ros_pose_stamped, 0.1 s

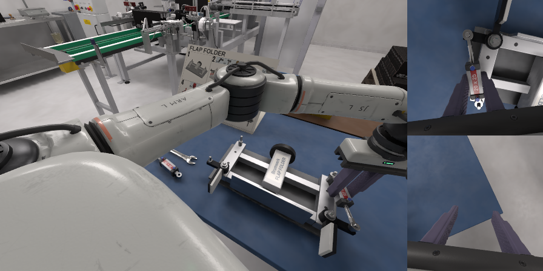R 436 -349 143, 38 -3 -92, -28 -96 -8, 70. L 544 -16 73, 0 0 -100, -58 81 0, 25. Base. Camera 127 61 481, 50 54 -67, 73 -68 0
right_pose: {position: {x: 0.4364, y: -0.3491, z: 0.1431}, orientation: {x: -0.970, y: 0.146, z: -0.194, w: 0.014}}
right_gripper: {position: 0.0704}
left_pose: {position: {x: 0.5439, y: -0.0161, z: 0.0732}, orientation: {x: -0.305, y: 0.952, z: 0.001, w: 0.002}}
left_gripper: {position: 0.0253}
base: {forward: 0.0000, left: 0.0000, turn_left: 0.000}

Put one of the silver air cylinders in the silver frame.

right_pose: {position: {x: 0.4362, y: -0.3490, z: 0.1433}, orientation: {x: -0.970, y: 0.146, z: -0.195, w: 0.014}}
left_pose: {position: {x: 0.5437, y: -0.0158, z: 0.0733}, orientation: {x: -0.305, y: 0.952, z: 0.002, w: 0.002}}
left_gripper: {position: 0.0383}
